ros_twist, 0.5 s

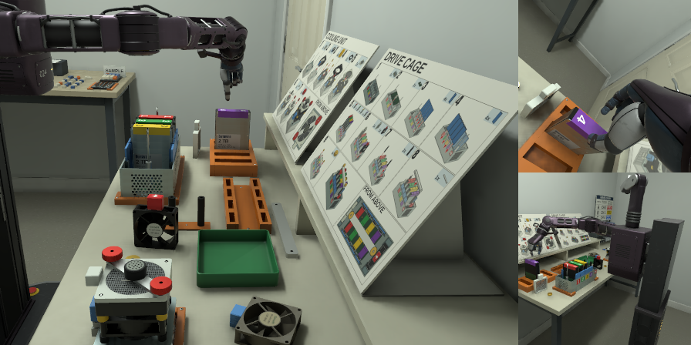R 582 79 198, 7 0 -100, 0 100 0, 20, tips 13 16 104, 13 62 105, 5 36 62, -9 34 55, -18 33 50. Base. Camera 523 -1162 458, 12 92 -37, 99 -11 6

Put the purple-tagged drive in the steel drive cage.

twist: {linear: {x: 0.021, y: 0.019, z: -0.045}, angular: {x: 0.00, y: 0.01, z: 0.00}}
gripper: {position: 0.020}
thumb: {thumb_x: 0.000, thumb_y: 0.000, thumb_z: 0.000}
index: {index_x: 0.000, index_y: 0.000, index_z: 0.000}
middle: {middle_x: 0.000, middle_y: 0.000, middle_z: 0.000}
ring: {ring_x: 0.000, ring_y: 0.000, ring_z: 0.000}
little: {little_x: 0.000, little_y: 0.000, little_z: 0.000}
cmd_vel: {linear: {x: 0.000, y: 0.000}, angular: {z: 0.000}}
